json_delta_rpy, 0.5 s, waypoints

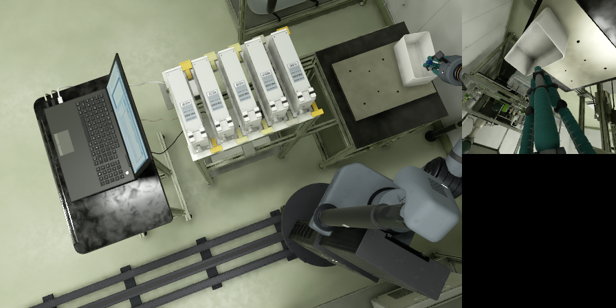R 700 54 190, 42 33 -84, -67 -51 -54, 19. Base. Camera -218 439 1610, 15 8 -99, 50 -87 0

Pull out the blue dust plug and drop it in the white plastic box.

{"arm": {"position": {"x": 40.7, "y": 5.4, "z": -48.3}, "rotation": {"roll": -9.6, "pitch": 6.2, "yaw": -2.6}, "grip": 0.00}}
